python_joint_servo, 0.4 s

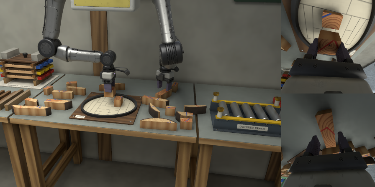R joints -32 14 -3 107 11 -74 37, 180 -291 875, 1 0 -100, -50 -87 -1, 53. L joints -4 20 -89 108 -4 -88 -1, 18 6 910, 0 0 -100, -100 1 0, 52. Torso joints 631. Base. Camera -1248 -352 1454, 91 13 -40, 15 -99 2
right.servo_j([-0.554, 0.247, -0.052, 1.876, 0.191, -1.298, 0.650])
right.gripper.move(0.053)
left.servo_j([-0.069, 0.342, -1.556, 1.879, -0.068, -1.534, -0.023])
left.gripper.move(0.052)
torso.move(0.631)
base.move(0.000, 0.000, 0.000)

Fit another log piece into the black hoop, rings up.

right.servo_j([-0.541, 0.241, -0.058, 1.824, 0.187, -1.259, 0.642])
left.servo_j([-0.071, 0.335, -1.554, 1.799, -0.070, -1.463, -0.020])
left.gripper.move(0.044)
